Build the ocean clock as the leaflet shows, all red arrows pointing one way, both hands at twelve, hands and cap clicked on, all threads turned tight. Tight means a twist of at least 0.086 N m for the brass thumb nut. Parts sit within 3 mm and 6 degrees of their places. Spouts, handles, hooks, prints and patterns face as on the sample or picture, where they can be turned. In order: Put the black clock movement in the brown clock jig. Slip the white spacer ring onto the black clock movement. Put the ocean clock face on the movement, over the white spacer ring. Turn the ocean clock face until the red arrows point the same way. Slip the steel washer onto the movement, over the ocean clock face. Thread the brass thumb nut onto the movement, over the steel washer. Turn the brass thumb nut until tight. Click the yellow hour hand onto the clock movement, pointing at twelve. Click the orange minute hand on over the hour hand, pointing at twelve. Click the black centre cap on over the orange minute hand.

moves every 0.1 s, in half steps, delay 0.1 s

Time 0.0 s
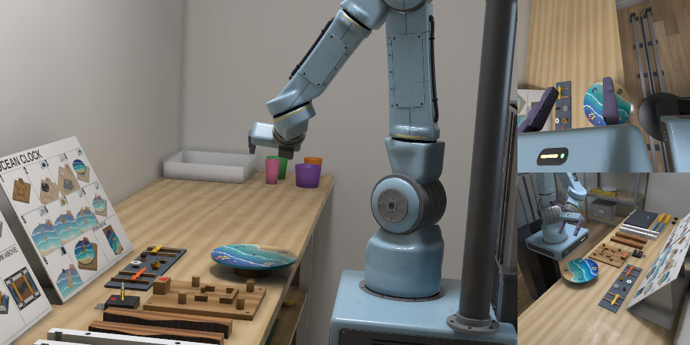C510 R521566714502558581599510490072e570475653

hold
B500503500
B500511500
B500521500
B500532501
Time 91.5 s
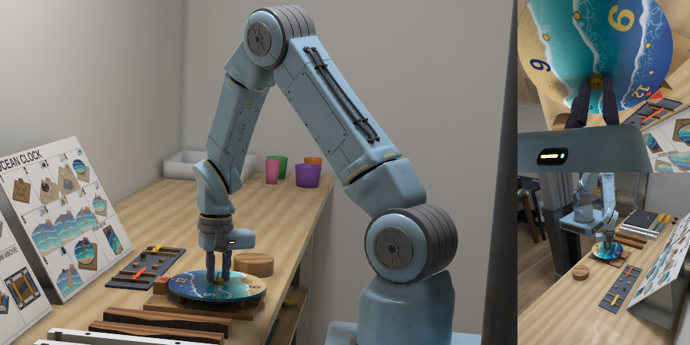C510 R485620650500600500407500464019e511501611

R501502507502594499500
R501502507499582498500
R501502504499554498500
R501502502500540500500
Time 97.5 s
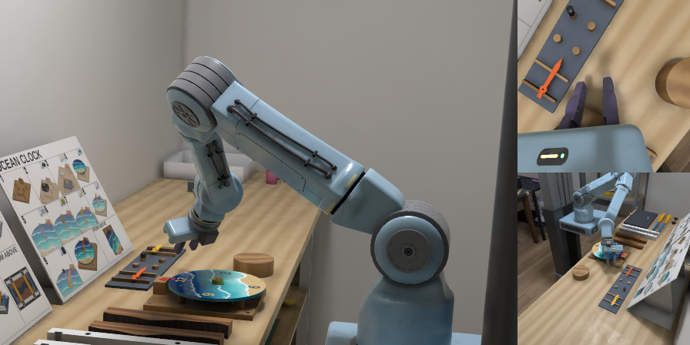C510 R469615694471573562584488553025e481526598

R450510604516538513500
R450512601509538511500
R459510587503532510500
R467506570502526509500
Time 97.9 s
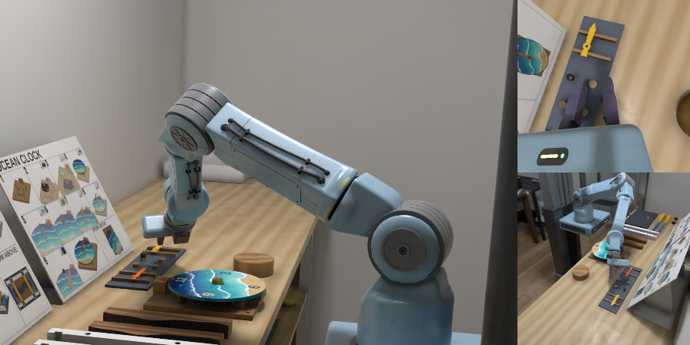C510 R458617716484564575596493527025e480537609

R471502559501522507500e554510590
R475502548498518507500e546516573
R483498539498514507500e531520552
R488500520
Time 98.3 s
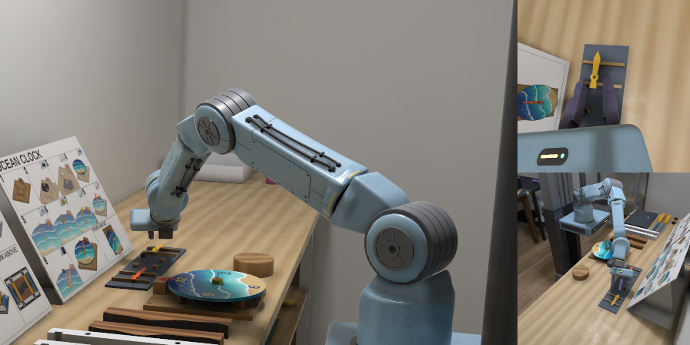C510 R453617728492564576599498511025e491540628

hold
hold
hold
R497510505
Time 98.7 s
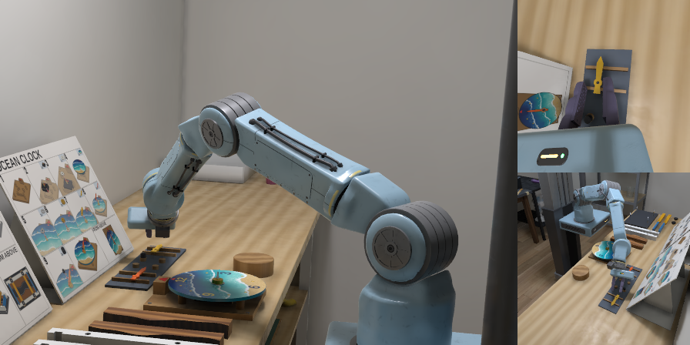C510 R452617729493564576600499510025e493542632

R495520509
R492528512500502500500
R490530510
R493526508
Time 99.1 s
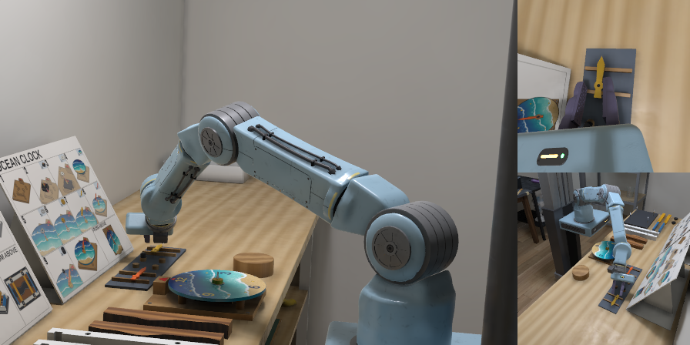C510 R450622731493564576600499509025e492546634

R497522503
hold
hold
hold
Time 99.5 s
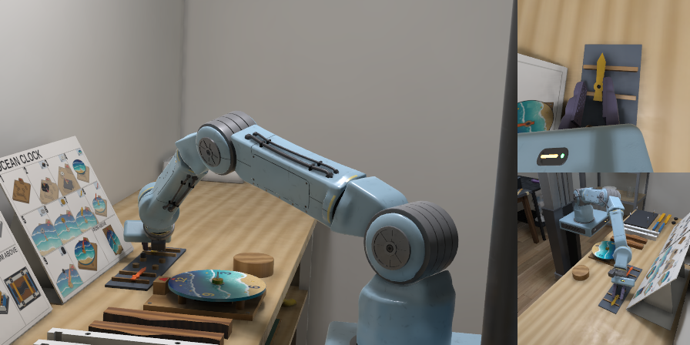C510 R450626732494564576600499509025e491550635

R500500500
R500500500498500501474
hold
R501500502
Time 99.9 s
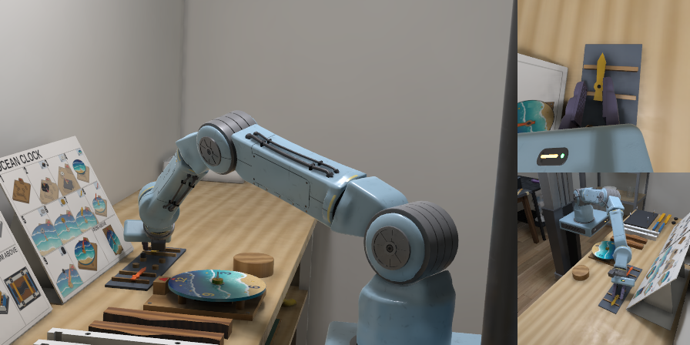C510 R450625732493565576600500509022e492550635

hold
hold
hold
hold
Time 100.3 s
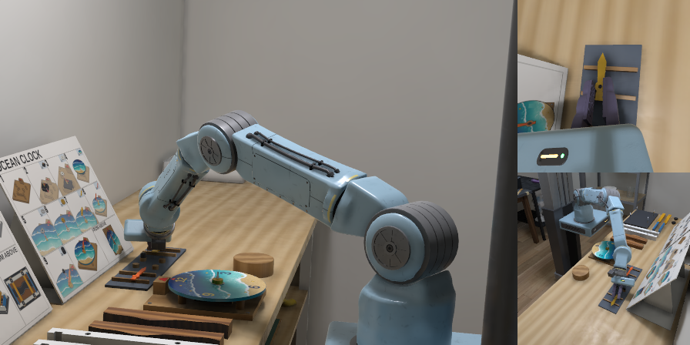C510 R450625732493565576600500509013e492550635

R500486500
R500468497500498500500
R509450480496488501500
R519446457490474498500
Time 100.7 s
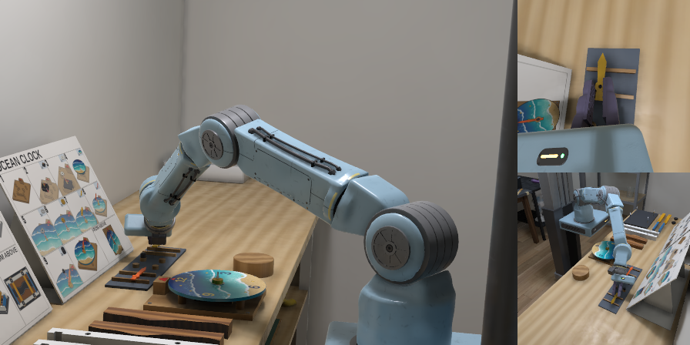C510 R450621731492565576599500511013e493547635

R530462432485462497500
R536486414482452497500
R542496405483446495500
R540496403485446494500
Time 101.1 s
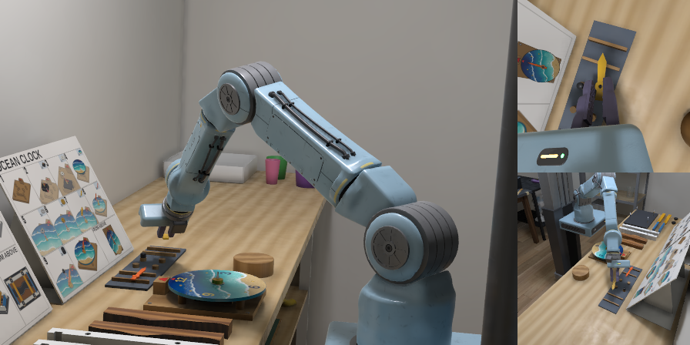C510 R457614716472573563592500540013e500527630

R542498402489446493500e539438479
R543498404493448495500e535446480
R540498403496448498500e533454481
R540498403497446500500
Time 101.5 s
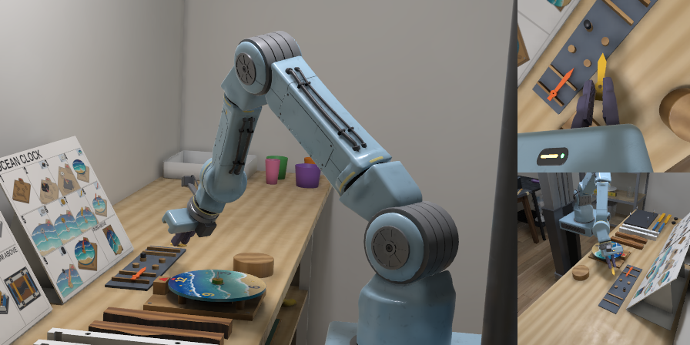C510 R466613696455577544569500572013e507513624

R542496402501446504500
R540494403503446507500
R540496403504446512500
R542496405503446516500
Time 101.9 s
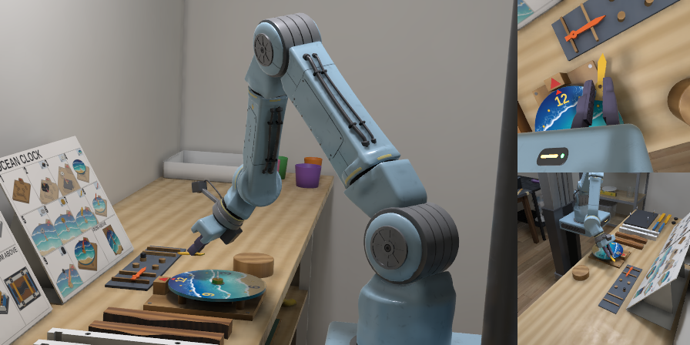C510 R475612675438575524536499593013e515505621

R541494408502448519500
R538494416501452517500
R528496436500464513500
R519498459500476510500
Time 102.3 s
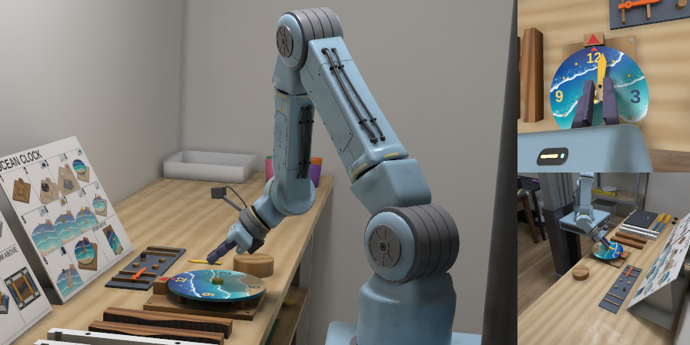C510 R484611656426567501501500600013e525502625

R509500480499488506500
hold
hold
hold
R500502500
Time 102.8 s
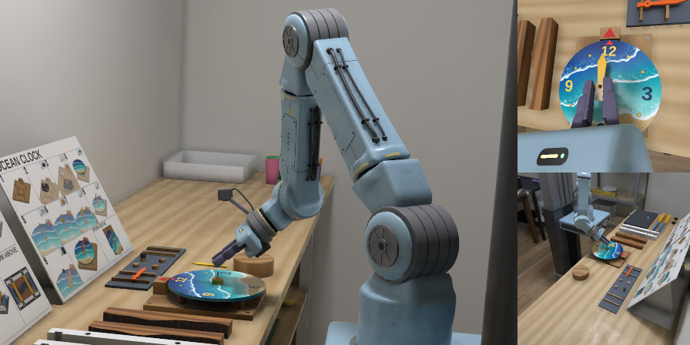C510 R486611652424564495493500600013e527502627

R503506500500502500500
R504508502
R504508502500502500500
R503510500500502500500
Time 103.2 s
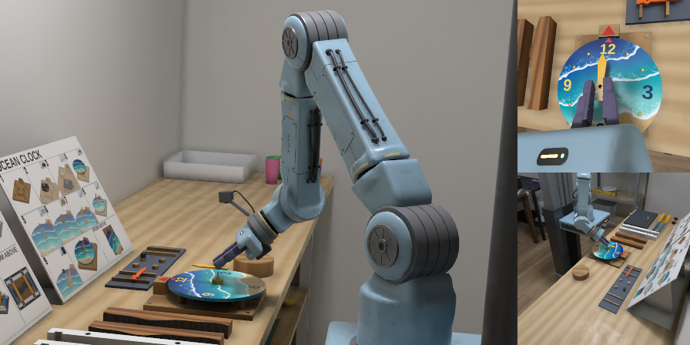C510 R486612653424564495494500600013e527502628

R502510499
R500510500
R500510500
R500510500
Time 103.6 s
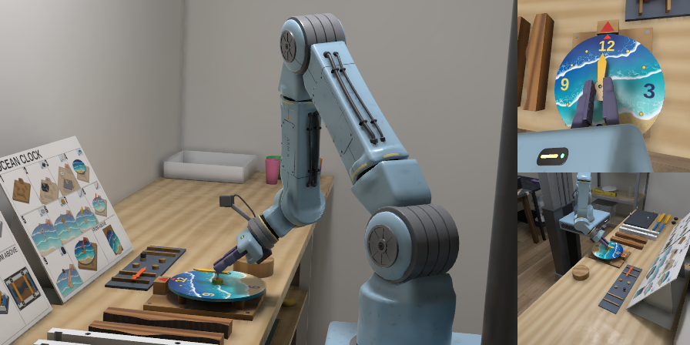C510 R486615653424564496495500600013e526504629

R500510500
R500510500
R498510501
R500508500
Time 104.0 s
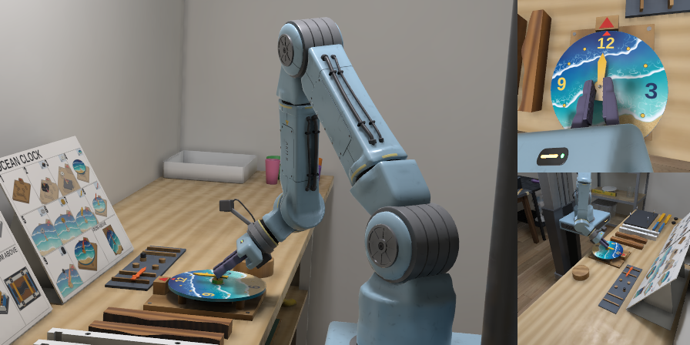C510 R486617653423564496495500600013e526506630

R500500500
hold
hold
hold
hold
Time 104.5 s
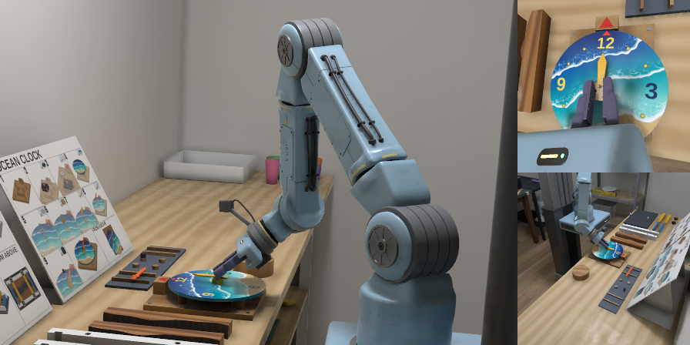C510 R486617653424564496495500600013e525506631

hold
R500506500
R500510500
R500516500
R500520500
hold
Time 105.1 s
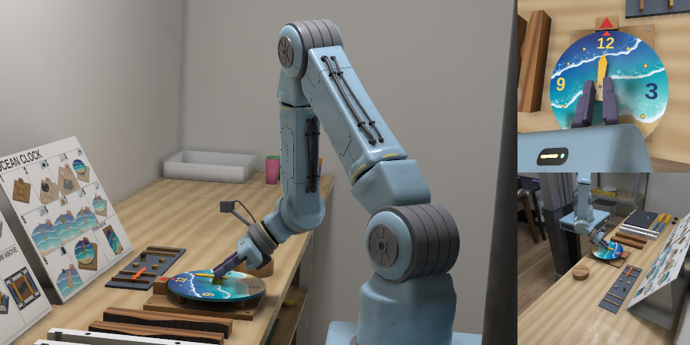C510 R486617653423563496495500600013e525506631

hold
R500516500
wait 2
R500510500
R500504500
R500500500
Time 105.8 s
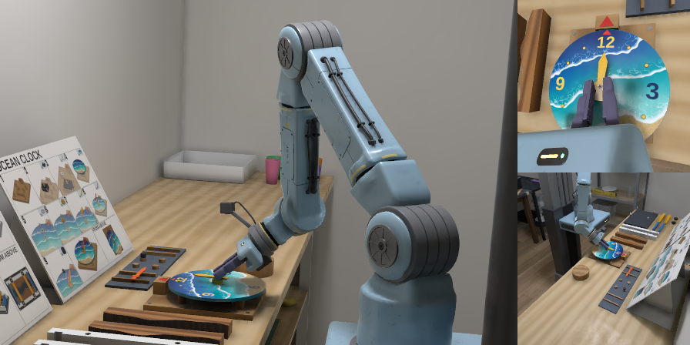C510 R486618653423563496494500600013e525507632

R500494500
hold
hold
hold
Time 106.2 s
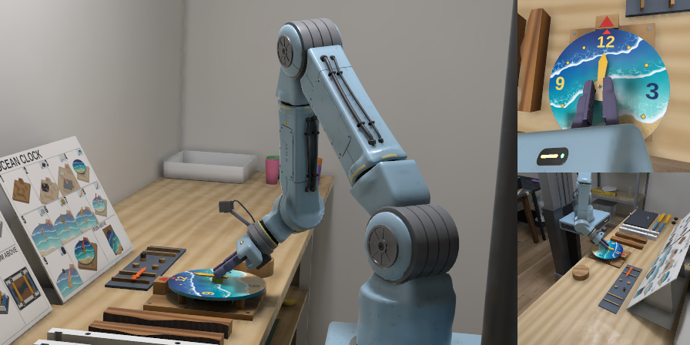C510 R486617653424564496494500600013e525506631

R500500500
R500504500500502500511
hold
R500502500
hold
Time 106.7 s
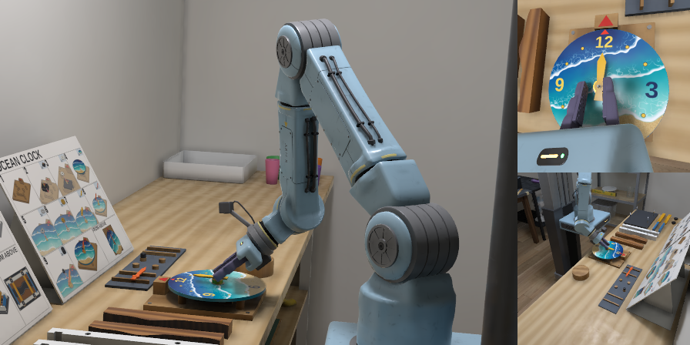C510 R486618653424564496495500600024e525506631

hold
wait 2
R500486503
R497472505499502498503
R486470511500516490503
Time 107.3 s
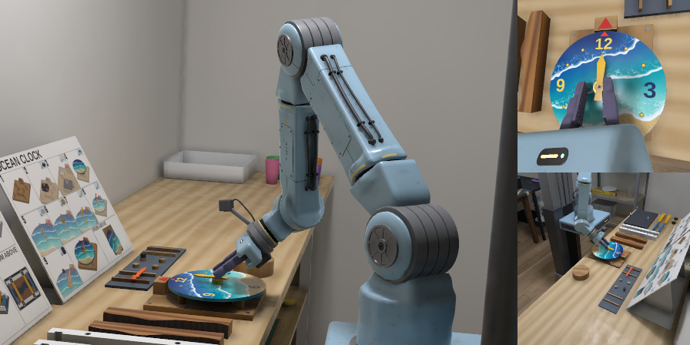C510 R486615653424564497496500600024e525506630

R473478517498530481500
R462490520494540474500
R460502524493546472500
R459508523492548473500
